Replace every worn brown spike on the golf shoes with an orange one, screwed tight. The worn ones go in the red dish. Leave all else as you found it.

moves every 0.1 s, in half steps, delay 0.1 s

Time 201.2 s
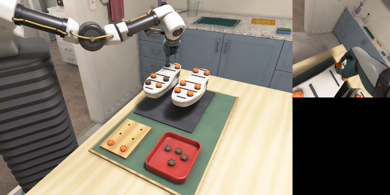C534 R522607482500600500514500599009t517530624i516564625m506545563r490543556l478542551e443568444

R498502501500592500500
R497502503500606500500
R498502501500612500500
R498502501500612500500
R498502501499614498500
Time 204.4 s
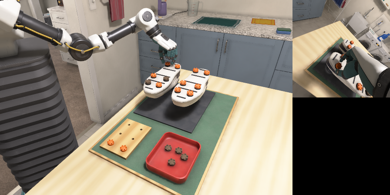C534 R522608482499600500599501484018t516524625i515569625m506545563r490543556l478541551e425582461

R498504501502386499500t499500500m500498507r500498507l501498505
R498504501500388500500m500499507r500500505l501499503
R498502501500388500500m500500505r500500503
R498502501500388500500t500501500r500500502l501499503
R497500500501388502500r500500502
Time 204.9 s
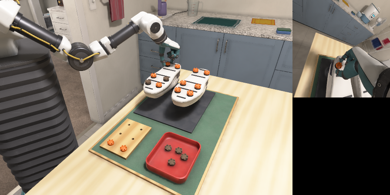C534 R522608482500600499569501573017t515524625i516569625m507543573r490541563l479539556e433582446

R497500500501392502500m500500502r500500502
R497500500501410502500r500500502l500500502
R497500503501432502500
R497500503501446502500r500499501
R496498501500464500500r500499501
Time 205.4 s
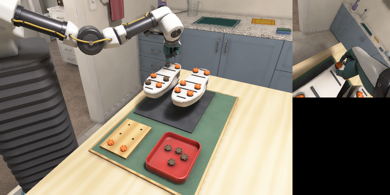C534 R522609482500600500504500600016t515525625i516569625m507543574r490541566l479539559e446562446

R496498501500482500500
hold
hold
hold
Rt500506500i500495500
R497502500
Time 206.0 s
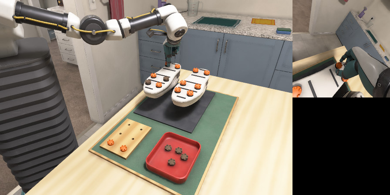C534 R522608482500600500496500600015t515526625i516568625m507543574r490540566l479539559e448557447

R497502500500502500500t500506500i500495500
R497502500500506500500i500499500
R498502501500522500500t500505498i500494498m500500499r500500499
R498502501500540500500t501511497i501489497m500500497r500500497l500501498
R497500500500554500500t502515495i502485495l501500497
